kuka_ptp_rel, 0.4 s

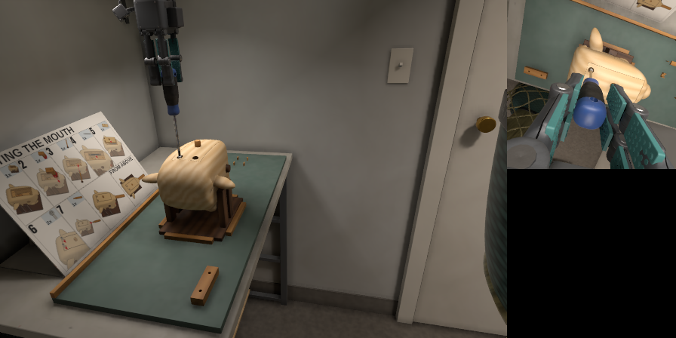R joints 134 37 37 101 -57 -65 29, 756 -250 1225, 0 1 -100, 20 -98 -1, 31. Torso joints 813. Base. Camera 293 341 1329, 37 -83 -42, -92 -39 -4

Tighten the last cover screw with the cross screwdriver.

PTP_REL {A1 4.45, A2 -5.35, A3 -8.60, A4 0.40, A5 7.14, A6 5.84, A7 43.50}
GRIP(0.0)
